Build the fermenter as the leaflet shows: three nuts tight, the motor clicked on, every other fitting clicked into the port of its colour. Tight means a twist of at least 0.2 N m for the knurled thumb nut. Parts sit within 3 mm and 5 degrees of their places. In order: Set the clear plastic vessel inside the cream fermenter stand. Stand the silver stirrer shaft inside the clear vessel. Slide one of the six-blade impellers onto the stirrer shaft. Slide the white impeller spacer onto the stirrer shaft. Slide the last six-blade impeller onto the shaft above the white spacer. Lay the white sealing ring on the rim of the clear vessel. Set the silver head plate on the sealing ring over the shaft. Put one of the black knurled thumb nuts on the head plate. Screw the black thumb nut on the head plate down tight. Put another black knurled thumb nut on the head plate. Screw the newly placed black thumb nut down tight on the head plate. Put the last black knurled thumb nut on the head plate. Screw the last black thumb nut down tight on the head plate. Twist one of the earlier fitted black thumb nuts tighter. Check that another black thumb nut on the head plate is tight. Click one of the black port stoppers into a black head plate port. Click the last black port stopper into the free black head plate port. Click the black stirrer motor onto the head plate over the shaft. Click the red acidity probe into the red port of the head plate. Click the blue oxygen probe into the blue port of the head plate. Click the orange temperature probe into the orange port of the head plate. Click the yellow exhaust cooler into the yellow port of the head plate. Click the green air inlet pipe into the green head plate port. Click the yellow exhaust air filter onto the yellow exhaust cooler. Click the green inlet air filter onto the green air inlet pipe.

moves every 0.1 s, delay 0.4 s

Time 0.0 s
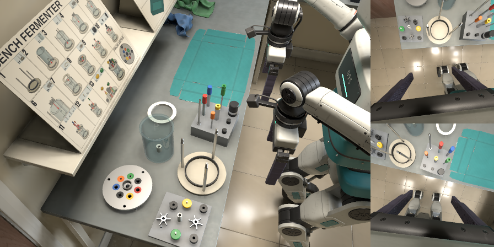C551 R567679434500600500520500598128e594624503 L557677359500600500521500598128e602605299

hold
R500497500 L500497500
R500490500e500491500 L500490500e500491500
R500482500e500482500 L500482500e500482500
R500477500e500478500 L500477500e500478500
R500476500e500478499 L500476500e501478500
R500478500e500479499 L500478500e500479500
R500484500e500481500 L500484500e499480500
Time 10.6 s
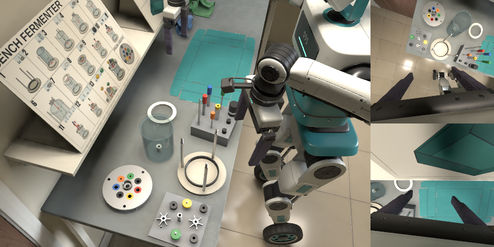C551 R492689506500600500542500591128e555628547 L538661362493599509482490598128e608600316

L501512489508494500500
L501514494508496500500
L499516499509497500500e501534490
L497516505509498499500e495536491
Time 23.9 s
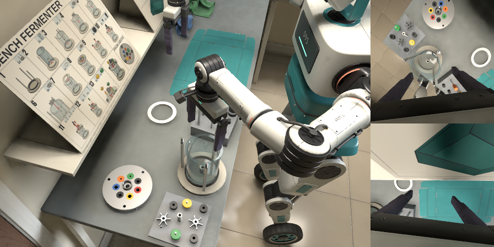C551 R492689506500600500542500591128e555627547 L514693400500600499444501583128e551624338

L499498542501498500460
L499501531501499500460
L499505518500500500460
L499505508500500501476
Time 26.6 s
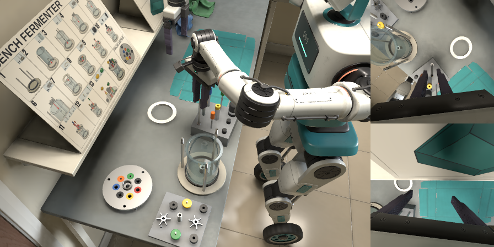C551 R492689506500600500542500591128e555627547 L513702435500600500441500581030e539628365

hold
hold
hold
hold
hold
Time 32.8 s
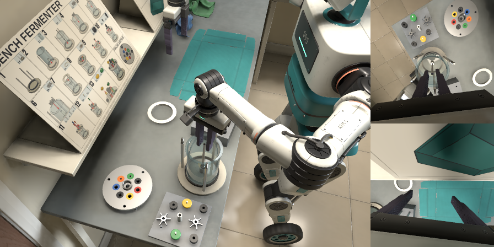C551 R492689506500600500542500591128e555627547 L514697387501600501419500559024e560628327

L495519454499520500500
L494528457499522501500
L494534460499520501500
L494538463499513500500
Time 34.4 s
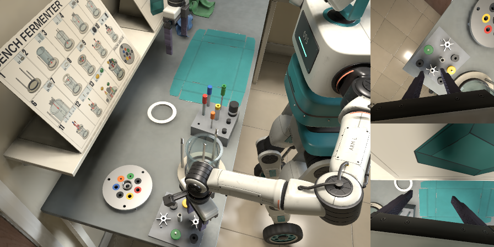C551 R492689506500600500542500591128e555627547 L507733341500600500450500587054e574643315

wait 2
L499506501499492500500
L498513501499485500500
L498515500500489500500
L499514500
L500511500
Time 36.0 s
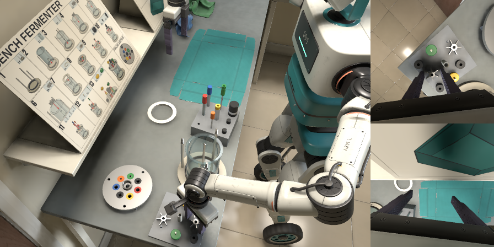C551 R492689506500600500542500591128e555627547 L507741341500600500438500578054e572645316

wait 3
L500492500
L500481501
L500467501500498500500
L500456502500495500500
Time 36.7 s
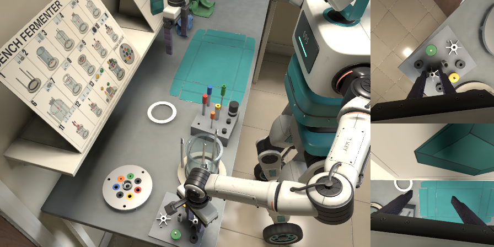C551 R492689506500600500542500591128e555627547 L507741341500600500438500578040e572645316

L501450504500489499500
L502448508500483499500e503483499
L502449513500479500500e500481501
L503451518500478500500
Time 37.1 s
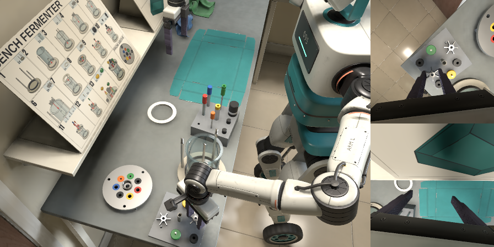C551 R492689506500600500542500591128e555627547 L507731341499600499436500577040e575642314

L504455525500479499500
L506461533500480499500
L507472542500483500500
L508482548500487500500
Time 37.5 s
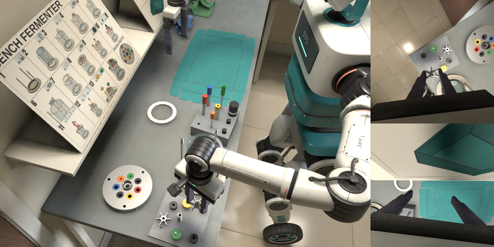C551 R492689506500600500542500591128e555627547 L507708345499600499418500557040e576634314

L508492551
L508499551501498500500e479491518
L506502547
L504502539
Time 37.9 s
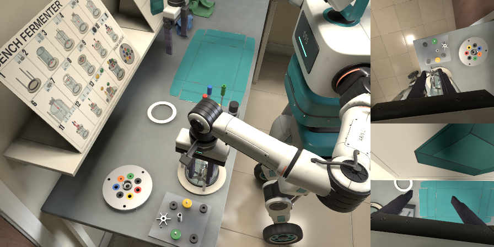C551 R492689506500600500542500591128e555627547 L510693361500600499405500533040e570629319

L503504526
L502505514
L501503505
L500501501
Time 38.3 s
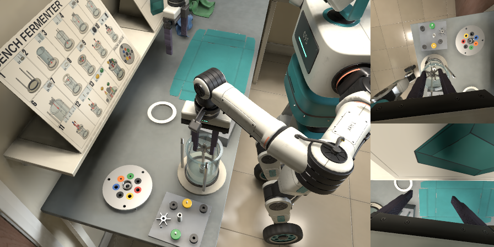C551 R492689506500600500542500591128e555627547 L513692382500600499404500529040e561626326

hold
hold
hold
hold
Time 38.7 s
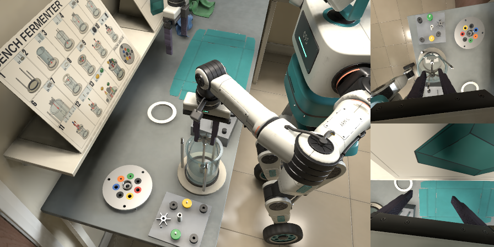C551 R492689506500600500542500591128e555627547 L514694388500600500404500529040e559627328

hold
L500503499499500500500
L500507499
L501508499
L500507500
L500506500
L500505500
L500503500
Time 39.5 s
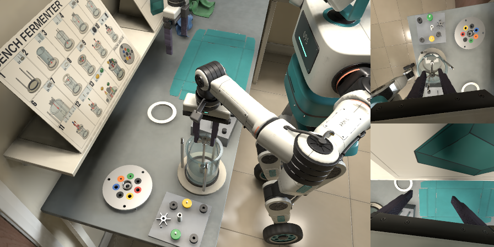C551 R492689506500600500542500591128e555628547 L514696388500600499404500529040e559627328

hold
hold
L500517500
L500533500
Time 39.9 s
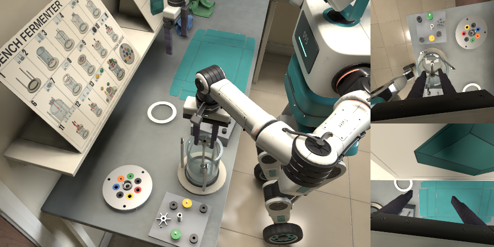C551 R492689506500600500542500591128e555628547 L514698388500600499404500529040e559628328

L500540500
L500539500e497512501
L500539500
L500537500
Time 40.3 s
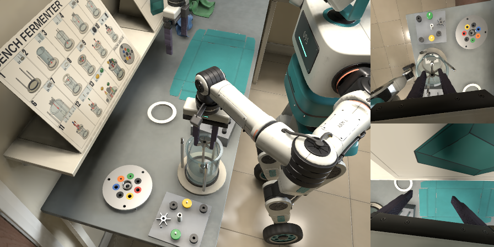C551 R492689506500600500542500591128e555628547 L514703388500600498404501529040e558631328

L500531499
L500523500
L500514500
L500507500
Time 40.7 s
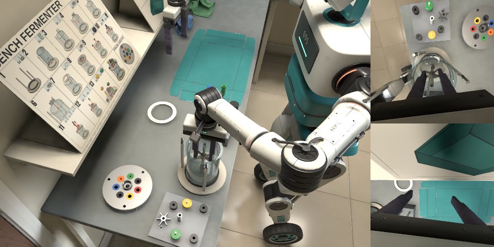C551 R492689506500600500542500591128e555627547 L514721388500600498404501529040e556638329

hold
L501501500
hold
hold
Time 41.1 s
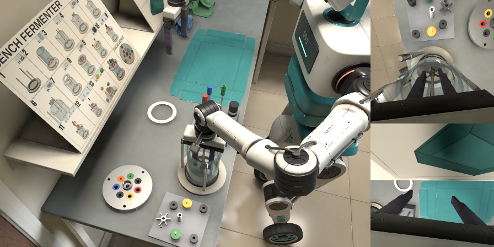C551 R492689506500600500542500591128e555627547 L514730387500600499404500529040e556641329

L500501500500500499510
hold
hold
hold
hold
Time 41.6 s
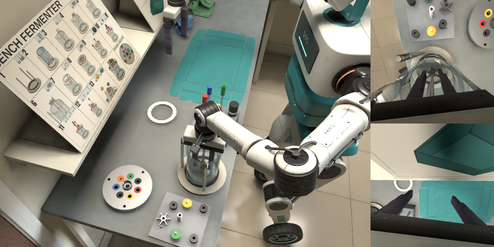C551 R492689506500600500542500591128e555627547 L514730388500600499404500529040e556641330

hold
L501496499
L501487499
L499474500500500501500
L499462500
L500454500
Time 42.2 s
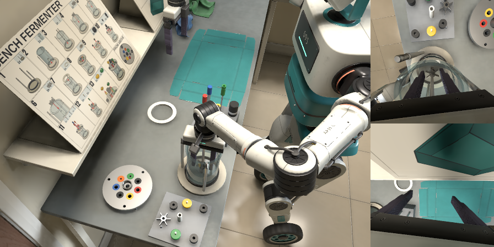C551 R492689506500600500542500591128e555627547 L514730388500600499404501529050e556641329

L499450498500501499500e505477498
L497450492500507499482
L493451484500517499500
L489462474500524499500
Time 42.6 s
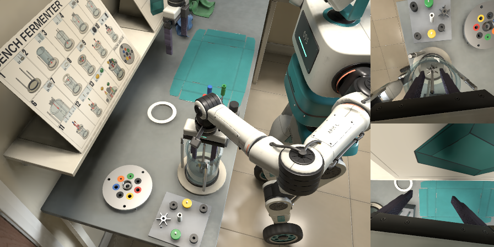C551 R492689506500600500542500591128e555627547 L514716387499600499404500529050e558635328

L485479464500526499500
L482500458500528500500
L481518456500529500500
L482530458499526500500
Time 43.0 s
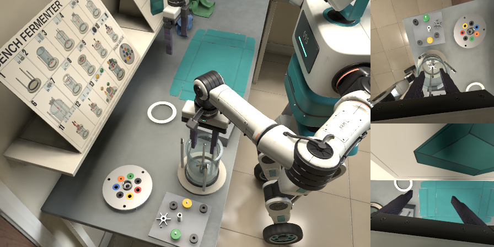C551 R492689506500600500542500591128e555627547 L512695382500600499411500545035e562628325

L483537462499520500500
L484541467500513500500e499512499
L485544470
L487543474
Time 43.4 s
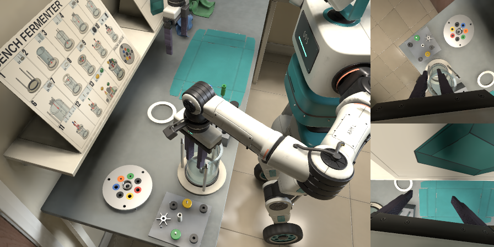C551 R492689506500600500542500591128e555627547 L504697364500600500437500577032e566632321

L489540479
L492532485
L495522491
L497512496
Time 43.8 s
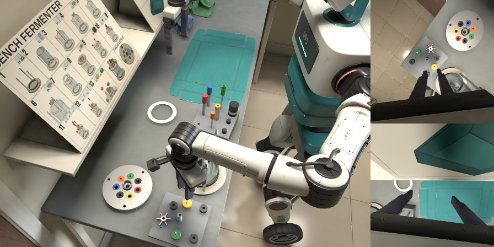C551 R492689506500600500542500591128e555628547 L497715350501600500450500587032e565639321

hold
hold
hold
hold
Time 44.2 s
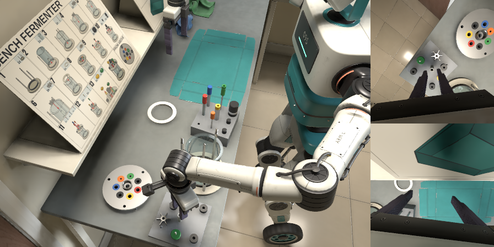C551 R492689506500600500542500591128e555627547 L494727344501600500450500586032e563643322

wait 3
L500506500
L500513500
L501516500
L500515500
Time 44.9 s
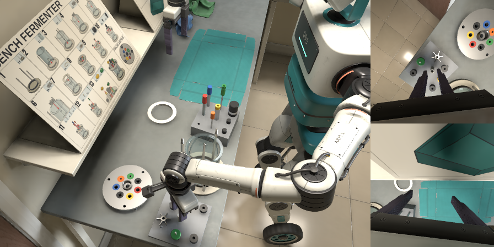C551 R492689506500600500542500591128e555628547 L494728344500600500450500586032e564643322

L500512500
L500507500
L500503500
hold
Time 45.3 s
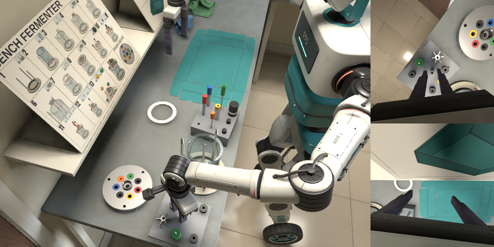C551 R492689506500600500542500591128e555628547 L494733344500600500450500586032e563645323

L500500500501501500468
hold
L500500500500500500500
hold
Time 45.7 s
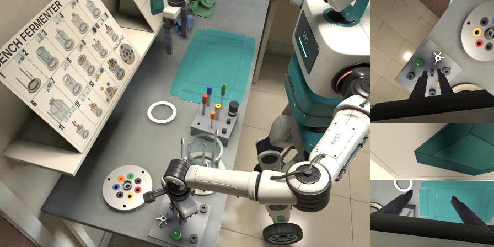C551 R492689506500600500542500591128e555628547 L494736344500600500450500586032e563646323

hold
hold
hold
hold
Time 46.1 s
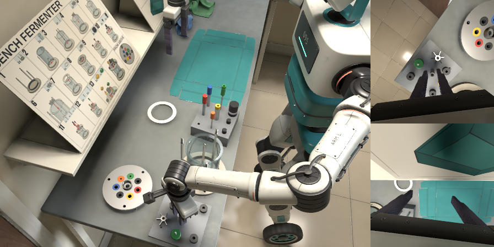C551 R492689506500600500542500591128e555628547 L494736344500600500450500587014e563646323

L500492500
L501481501
L502466503
Re500499500 L503455506e505481496
L507451514e504479497
L511453522
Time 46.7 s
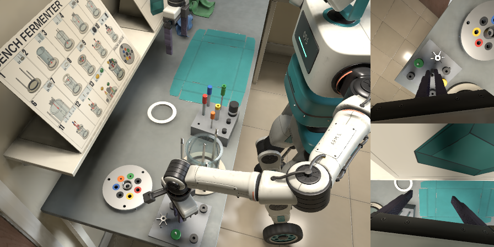C551 R492689506500600500542500591128e555628547 L494733344500600500450500587014e563645322

L514458529500501499500
L515462534501502499500
L517467539501502499500
L519470542500502499500
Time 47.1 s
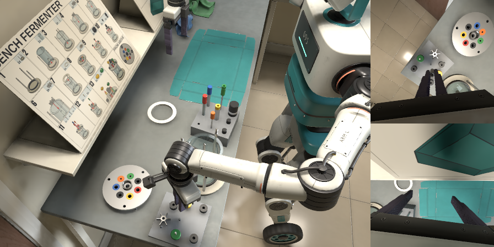C551 R492689506500600500542500591128e555627547 L497714349500600500450500587014e566636320

L520474543
L520477544501501500500e491487510
L518483540e491487511
L515488535
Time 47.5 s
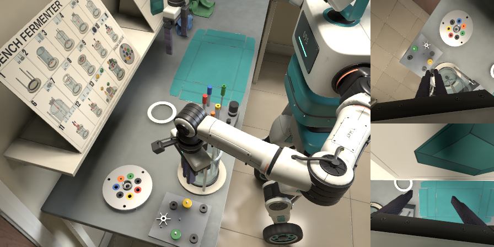C551 R492689506500600500542500591128e555627547 L504698364500600500452500588014e565631322

L511496524
L506502513
L502504506
hold
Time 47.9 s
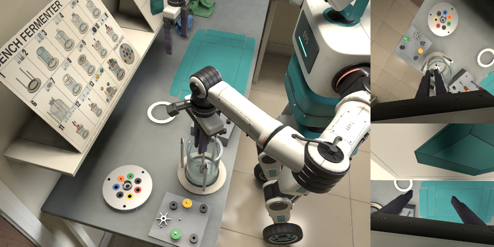C551 R492689506500600500542500591128e555627547 L512689382500600500453500589014e561626326

hold
hold
hold
hold
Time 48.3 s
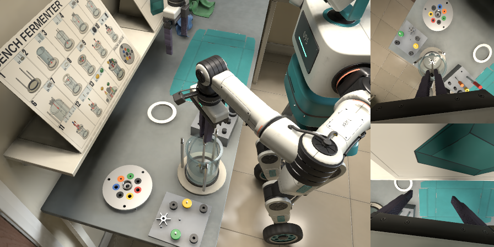C551 R492689506500600500542500591128e555627547 L515689388500600501454500589014e560626327

hold
L500502500499500499500
L500504500
L500506500499500500500
L500506500
L500506500
L500506500
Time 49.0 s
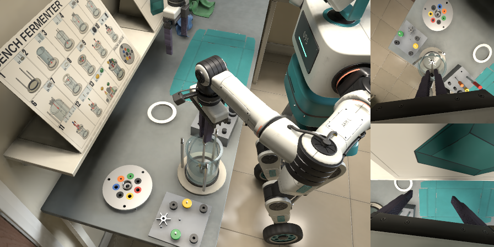C551 R492689506500600500542500591128e555627547 L515690388501600500454501589014e559626328

hold
L500501500
hold
hold
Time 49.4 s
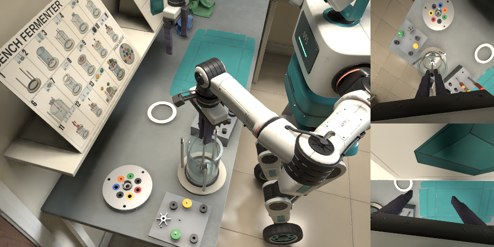C551 R492689506500600500542500591128e555627547 L514693388501600499453501589014e559627328

L500514500
L500528500
L500533500
L500532500
L500532499
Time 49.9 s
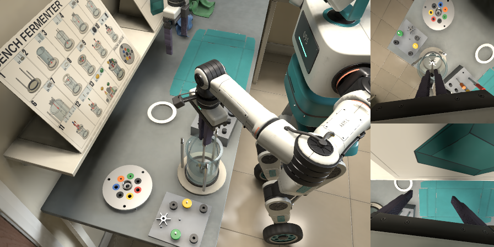C551 R492689506500600500542500591128e555627547 L514693388501600499453501589014e559628328

L500532499e497509502
L500528500
L500522500
L500514500
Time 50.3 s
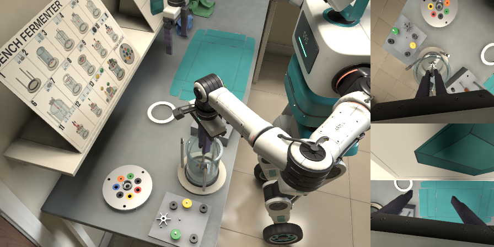C551 R492689506500600500542500591128e555627547 L515708388501600499454501589014e558634328

L500506500
L500502500
hold
hold
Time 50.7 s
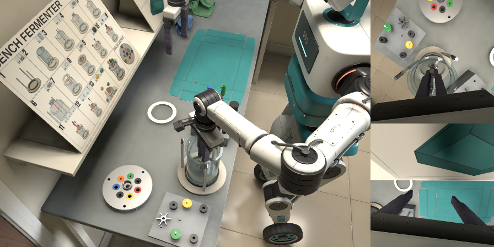C551 R492689506500600500542500591128e555627547 L515719387501600499453501589014e557637328

L500501500500500500512
hold
hold
hold
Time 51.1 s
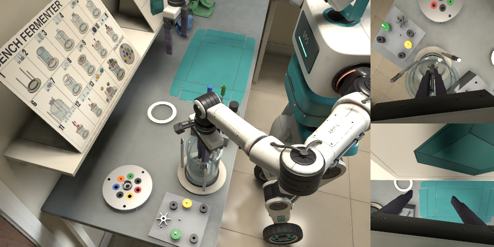C551 R492689506500600500542500591128e555627547 L514720387501600500453501589014e557638328

L500500500
hold
L500495500
L500487499
L500476499
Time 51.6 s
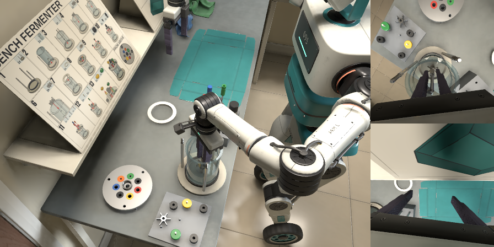C551 R492689506500600500542500591128e555627547 L514720387501600500453501589026e557638328

L500465500
L499460499
L496461497499499499500
L487470490499494499528
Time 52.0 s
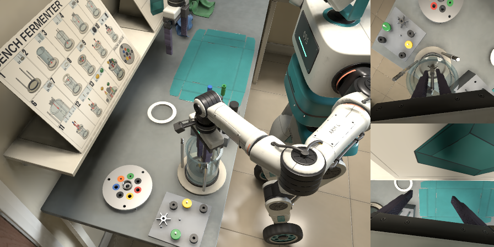C551 R492689506500600500542500591128e555627547 L515716387501600500453501589026e558636327

L476483481500487500500
L469499473500479500500e499499501
L467513468500473500500e498501502
L467522466500473501500e496509502
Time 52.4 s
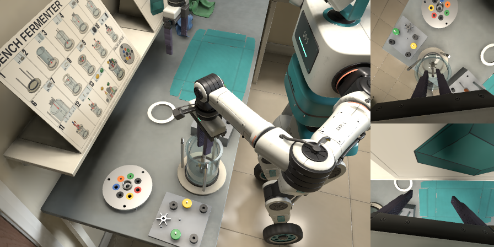C551 R492689506500600500542500591128e555627547 L513700386501600499452501588026e559630328

L469527465499476501500e496513502
L473532465499483501500e495513503
L477534465500492501500
L480536466
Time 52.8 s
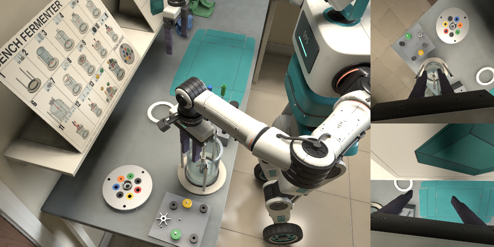C551 R492689506500600500542500591128e555627547 L499701374501600500426501567053e558631328

L482538466
L485537469
L488533474
L492526481
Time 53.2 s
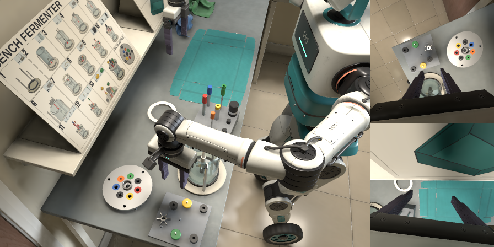C551 R492689506500600500542500591128e555627547 L488714359502600500413501550054e555638330

L495518489
L497510494499500501500
hold
hold
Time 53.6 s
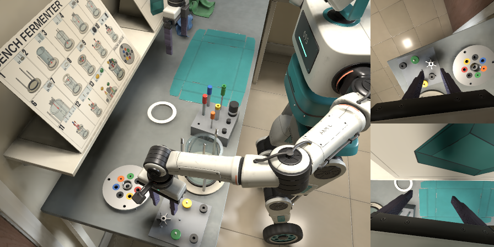C551 R492689506500600500542500591128e555627547 L482730346501600500413501550054e553646333

hold
L500500500
hold
hold
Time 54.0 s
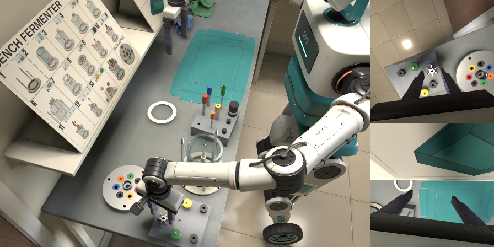C551 R492689506500600500542500591128e555627547 L481733344501600500413501550054e553647334

hold
L500506500500501500500
L499513499501503501500
L499515499
L500514500
L500510501
